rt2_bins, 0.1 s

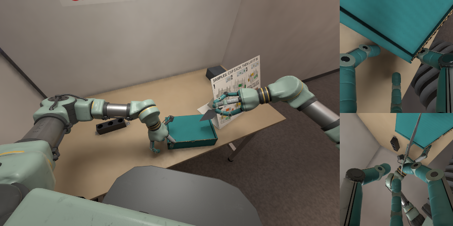R 525 -107 246, 0 86 -51, -99 -7 -12, 24, tips 0 -20 146, 18 10 147, -17 10 146. L 401 103 50, -5 -25 -97, -10 -96 26, 60, tips 0 37 147, 33 -19 147, -33 -19 147. Base. Camera 103 14 666, 63 12 -77, 19 -98 0

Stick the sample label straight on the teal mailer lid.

0 128 129 128 128 128 128 212 128 128 128 128 128 128 128 128 128 126 129 135 128 128 128 187 128 124 128 125 130 128 131 130 128 128 128 128
